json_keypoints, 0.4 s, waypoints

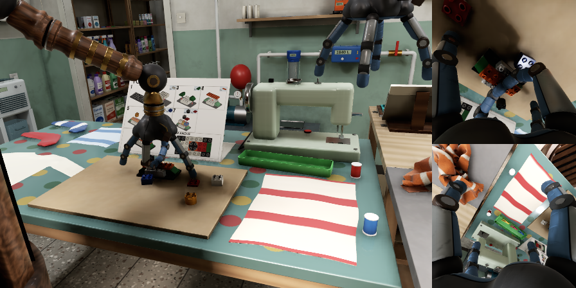R 646 -363 1102, 0 0 -100, 0 100 0, 195, tips 0 -110 179, 109 0 179, 0 109 179, -109 0 179. L 560 212 796, -1 8 -100, -98 -21 -1, 0, tips 0 10 152, 121 0 175, 0 -6 151, -121 0 174. Camera -168 -441 1225, 81 48 -35, 49 -87 -5
{"right": {"points": [646.1, -363.0, 1222.4, 646.1, -470.8, 1102.4, 646.0, -255.4, 1102.3], "thumb": [0.0, -109.6, 178.9], "index": [109.4, 0.0, 179.0], "middle": [0.0, 109.4, 179.0], "ring": [-109.4, 0.0, 179.0]}, "left": {"points": [560.5, 202.6, 915.5, 549.9, 210.0, 795.8, 569.5, 214.3, 796.0], "thumb": [0.0, 10.1, 151.7], "index": [121.4, 0.0, 174.9], "middle": [0.2, -5.5, 151.0], "ring": [-120.7, 0.0, 174.0]}}

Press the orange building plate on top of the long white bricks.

{"right": {"points": [649.7, -362.9, 1221.2, 649.2, -470.8, 1101.4, 649.4, -255.4, 1101.1]}, "left": {"points": [558.6, 196.0, 933.2, 541.2, 200.2, 813.5, 572.5, 206.8, 813.4], "thumb": [0.0, 22.1, 160.9], "index": [135.6, 0.0, 166.3], "middle": [0.2, -19.9, 160.0], "ring": [-137.6, 0.0, 164.6]}}
